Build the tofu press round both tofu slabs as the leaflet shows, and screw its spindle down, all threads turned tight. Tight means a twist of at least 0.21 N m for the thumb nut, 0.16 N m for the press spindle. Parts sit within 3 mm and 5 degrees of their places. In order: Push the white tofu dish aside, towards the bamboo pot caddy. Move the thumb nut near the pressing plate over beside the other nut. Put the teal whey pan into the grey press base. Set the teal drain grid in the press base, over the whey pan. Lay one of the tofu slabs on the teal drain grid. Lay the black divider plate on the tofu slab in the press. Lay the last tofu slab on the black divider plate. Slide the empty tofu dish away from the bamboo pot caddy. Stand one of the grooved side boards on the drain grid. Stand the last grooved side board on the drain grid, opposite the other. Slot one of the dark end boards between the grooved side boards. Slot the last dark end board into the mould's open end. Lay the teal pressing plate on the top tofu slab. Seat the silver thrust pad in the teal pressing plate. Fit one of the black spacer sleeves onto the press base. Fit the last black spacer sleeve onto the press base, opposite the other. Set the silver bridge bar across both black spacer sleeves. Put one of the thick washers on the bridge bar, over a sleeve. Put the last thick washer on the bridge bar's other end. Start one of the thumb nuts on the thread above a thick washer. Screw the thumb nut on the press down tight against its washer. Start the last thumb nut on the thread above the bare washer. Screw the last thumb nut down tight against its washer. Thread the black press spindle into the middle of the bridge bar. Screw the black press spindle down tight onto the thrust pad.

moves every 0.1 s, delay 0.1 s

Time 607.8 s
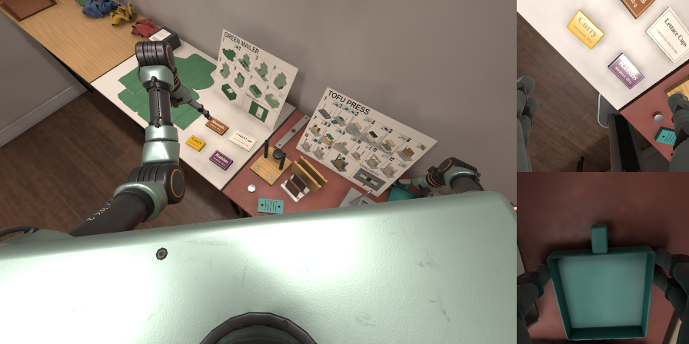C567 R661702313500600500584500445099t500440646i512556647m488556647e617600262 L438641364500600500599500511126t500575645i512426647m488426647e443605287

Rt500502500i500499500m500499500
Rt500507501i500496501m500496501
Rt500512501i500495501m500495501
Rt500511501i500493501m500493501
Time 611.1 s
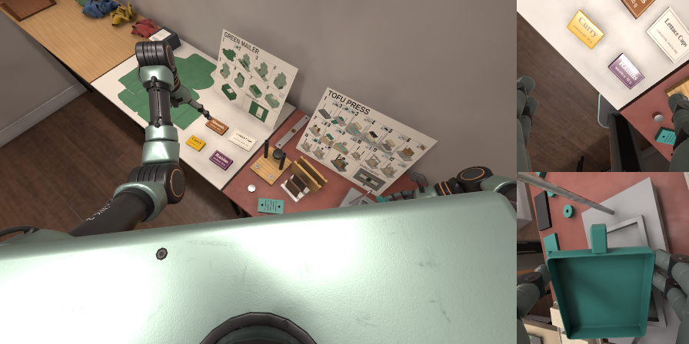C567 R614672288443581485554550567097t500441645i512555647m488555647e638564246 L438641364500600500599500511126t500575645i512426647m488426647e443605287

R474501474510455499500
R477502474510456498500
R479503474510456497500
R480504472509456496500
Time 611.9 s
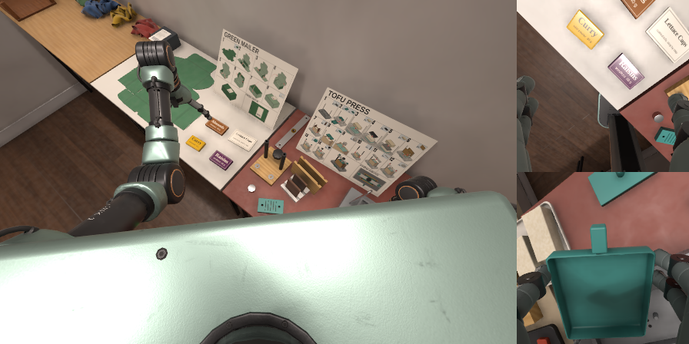C567 R596676264494593464449528581097t500441645i512555647m488555647e633574229 L438641364500600500599500511126t500575645i512426647m488426647e443605287

R481518463508484500500
R484533466507488510500
R492538478508490515500
R500532494509493515500
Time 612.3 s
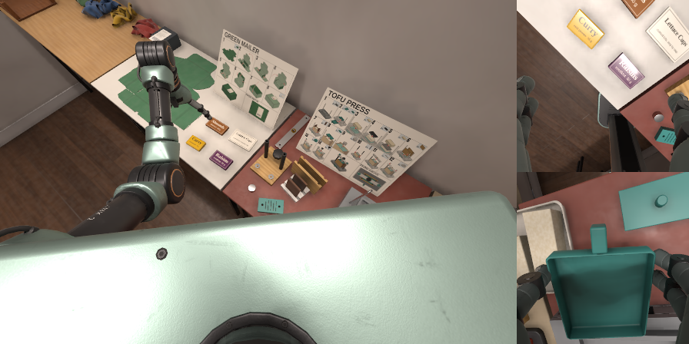C566 R589687250496596474431516570097t500441645i512555647m488555647e621582209 L438641364500600500599500511126t500575645i512426647m488426647e444605288

R504520502507496510500
R504510503505498506500
R502503501
hold
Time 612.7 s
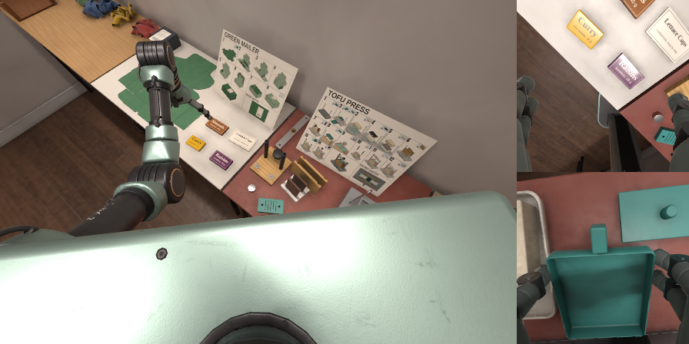C567 R589695250484597482426500567097t500441645i512555647m488555647e621581209 L438641364500600500599500511126t500575645i512426647m488426647e443605288

hold
hold
hold
hold
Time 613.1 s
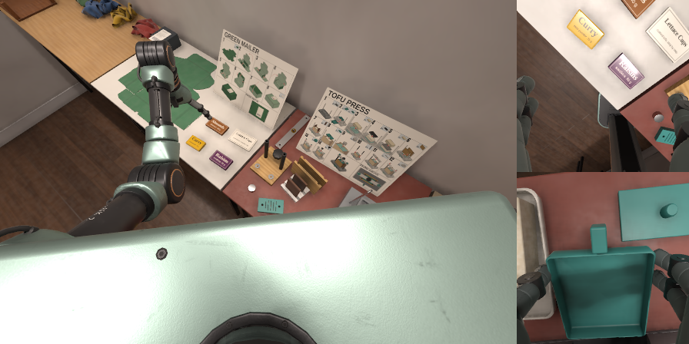C566 R590695250484597482426500567097t500441645i512555647m488555647e622581209 L438641364500600500599500511126t500575645i512426647m488426647e444605288

hold
hold
R499500499
hold
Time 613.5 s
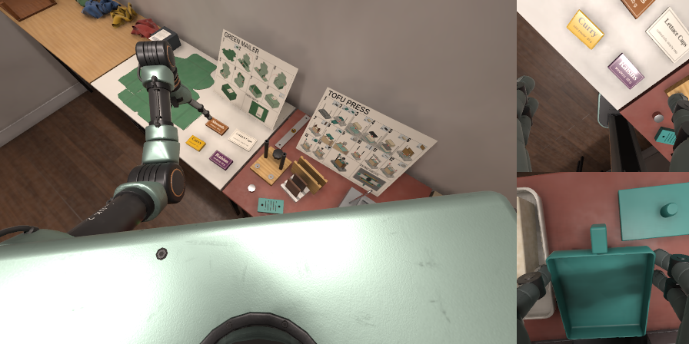C567 R590695250484597482426500567097t500441645i512555647m488555647e621582209 L438641364500600500599500511126t500575645i512426647m488426647e443605288

hold
hold
R500499500
R500499501501500499500
R500499502
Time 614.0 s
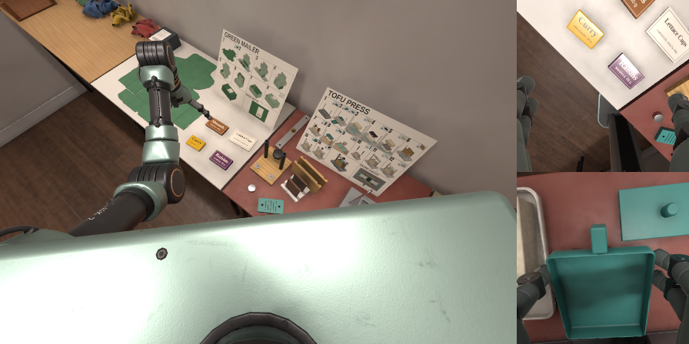C566 R590695250484597482426500567097t500441645i512555647m488555647e621582209 L438641364500600500599500511126t500575645i512426647m488426647e443605288

R501499503
R502499503501500500500
R501499503502500499500
R499499502502500498500
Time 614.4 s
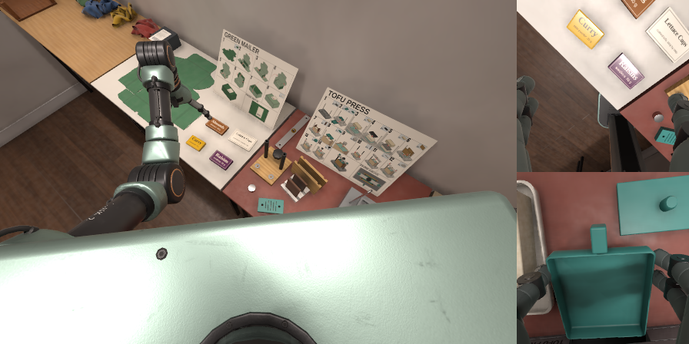C566 R591695252485597484426499567097t500441645i512555647m488555647e622582210 L438641364500600500599500511126t500575645i512426647m488426647e444605288

R497499501503500497500
R498500500504499496500
R499502499505499496500
R500503499505499496500
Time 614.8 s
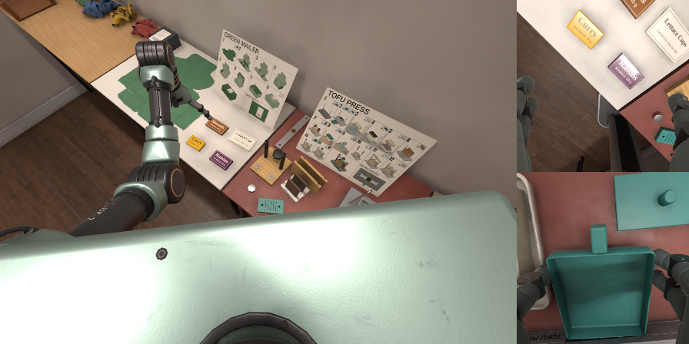C567 R590695253489599488425500566097t500441645i512555647m488555647e619583207 L438641364500600500599500511126t500575645i512426647m488426647e444605288

R501503500504499496500
R502503500504498497500
R502503500503498498500
R503503500503498498500
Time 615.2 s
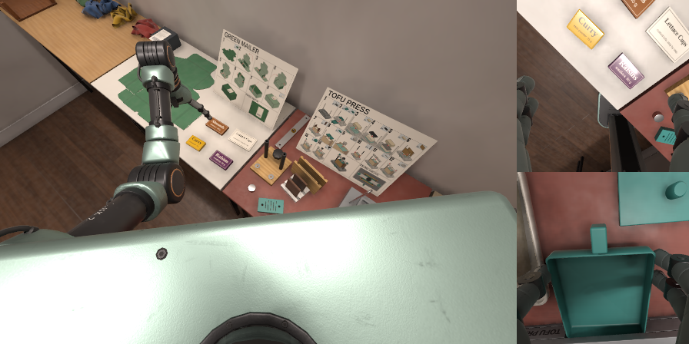C566 R591697253494600494424499565097t500441645i512555647m488555647e616584204 L438641364500600500599500511126t500575645i512426647m488426647e444605288

R503502501503498497500
R502501500
hold
hold
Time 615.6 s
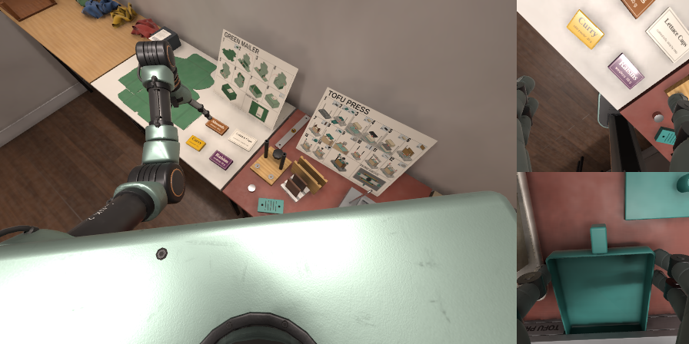C566 R593698254497600497422500563097t500441645i512555647m488555647e615584203 L438641364500600500599500511126t500575645i512426647m488426647e444605288

R503501502501500499500
R507502506502500499500
R509501510502500499500
R510501512502500499500
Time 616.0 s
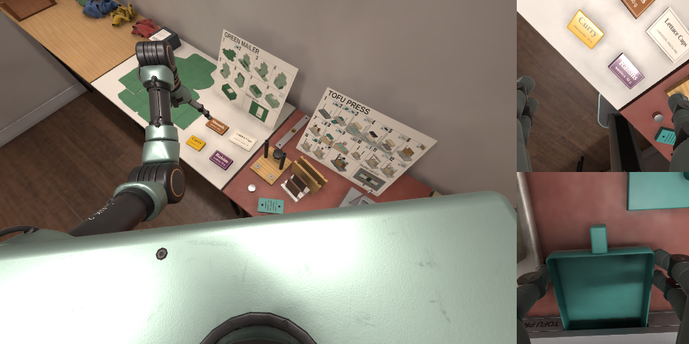C566 R595699257498600499422499563097t500441645i512555647m488555647e616585205 L438641364500600500599500511126t500575645i512426647m488426647e444605288

R511501514
R511500514501500499500
R510499513
R509499511
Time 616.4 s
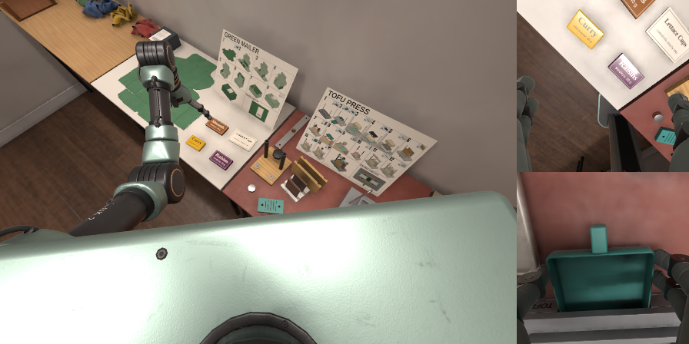C567 R600700263499600500422499563097t500441645i512555647m488555647e619585209 L438641364500600500599500511126t500575645i512426647m488426647e443605288

R507499507
R504499506
hold
R500499500
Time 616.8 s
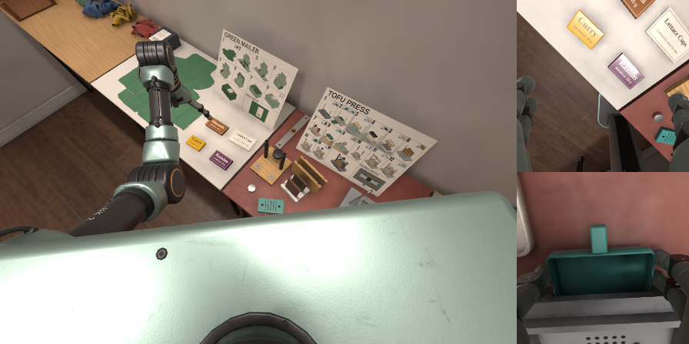C567 R602700266499600500422499563097t500441645i512555647m488555647e620585212 L438641364500600500599500511126t500575645i512426647m488426647e443605288

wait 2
Rt500509501i500493500m500494500
Rt500503500i500498500m500498500
Rt500499500i500501500m500501500
Rt500498500i500502500m500502500
Rt500497500i500503500m500503500
Rt500496500i500504500m500504500
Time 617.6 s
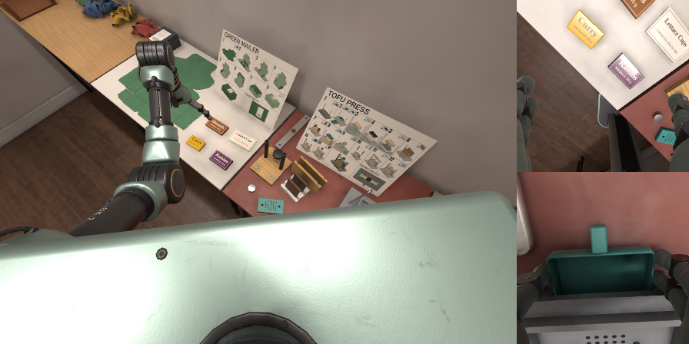C567 R603700266499600500422499563101t500439645i512557647m488557647e621585212 L438641364500600500599500511126t500575645i512426647m488426647e443605288

Ri500505500m500505500
Rt500498500
hold
Rt500501500
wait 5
R500494499
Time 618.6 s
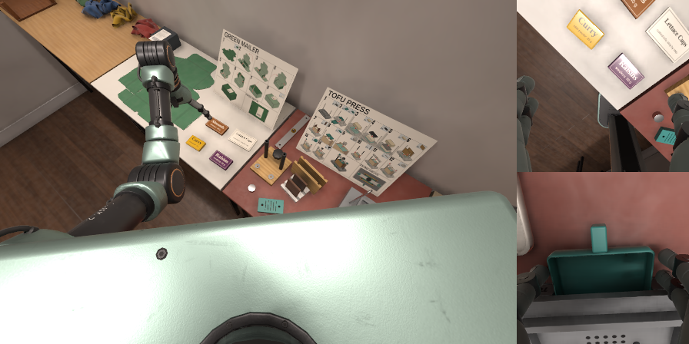C566 R603700266499600500422499563108t500437645i512562647m488562647e621585212 L438641364500600500599500511126t500575645i512426647m488426647e443605288

R497489499
R482487496499501497500
R467489494498502495500
R457494493498502497500
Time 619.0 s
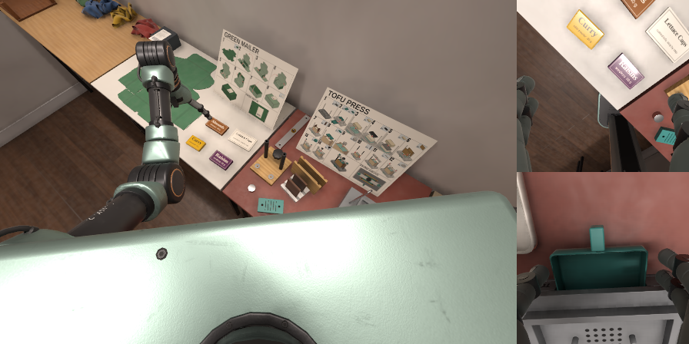C567 R597696265502600499423502564108t500437645i512562647m488562647e617587208 L438641364500600500599500511126t500575645i512426647m488426647e443605288

R457502494499501501500
R467510497501499503500
R481515500503497503500
R495511503
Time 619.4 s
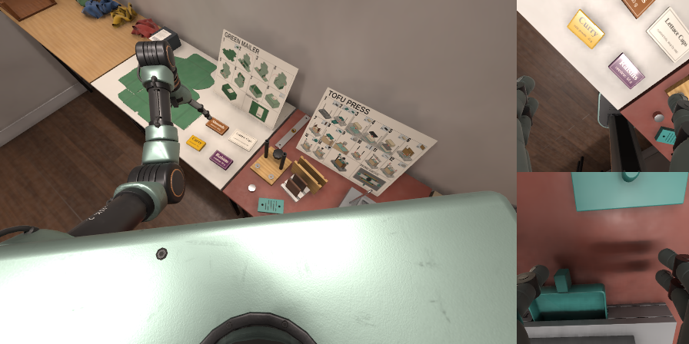C566 R583698264501600499423501564108t500437645i512562647m488562647e601597200 L438641364500600500599500511126t500575645i512426647m488426647e444605288

R504504507
R508501510
R510500511
R510499512
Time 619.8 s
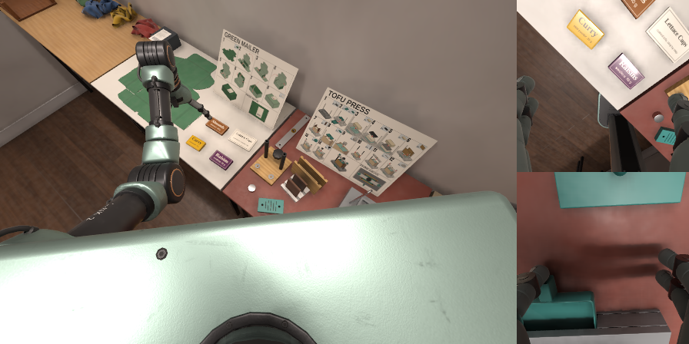C567 R584701267500600500422500563108t500437645i512562647m488562647e602599203 L438641364500600500599500511126t500575645i512426647m488426647e443605288

R511498513
R509499511
R507499508
R505499506
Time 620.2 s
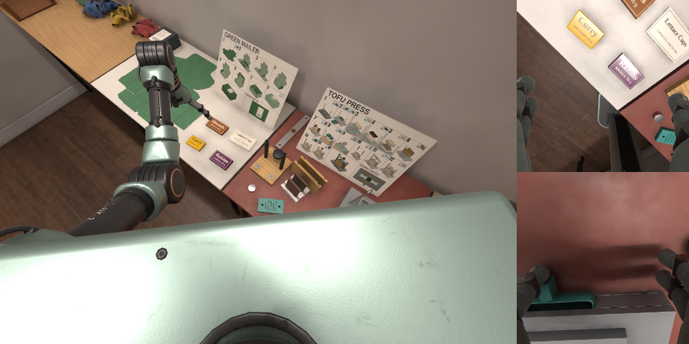C567 R589700273500600500422500563108t500437645i512562647m488562647e607599208 L438641364500600500599500511126t500575645i512426647m488426647e444605288

R503499503
hold
R500499500
hold
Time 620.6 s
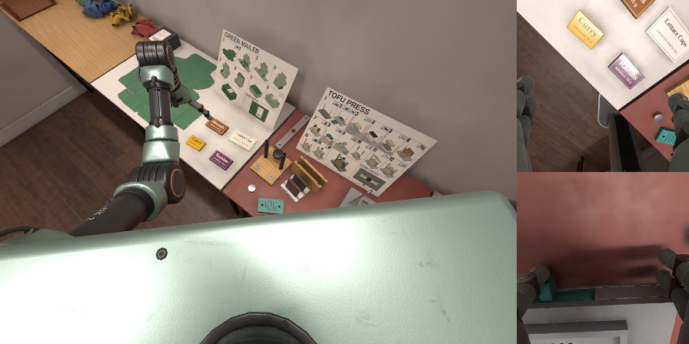C566 R590700274500600500422500563108t500437645i512562647m488562647e608599209 L438641364500600500599500511126t500575645i512426647m488426647e444605288

hold
hold
hold
R498493497t500492500i500507500m500507500
R496486495t500490500
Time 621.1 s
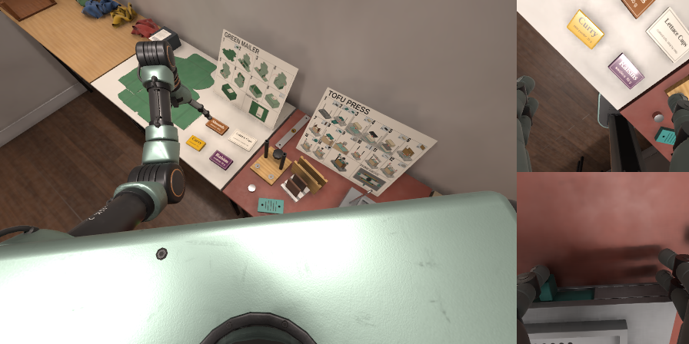C567 R590699274500600500422500563111t500436645i512563647m488563647e608598209 L438641364500600500599500511126t500575645i512426647m488426647e444605288

R492478495502497499500t500492500i500506500
R487474497504495499500t500498500
R484476503506493499500t500502500
R484482507506492499500
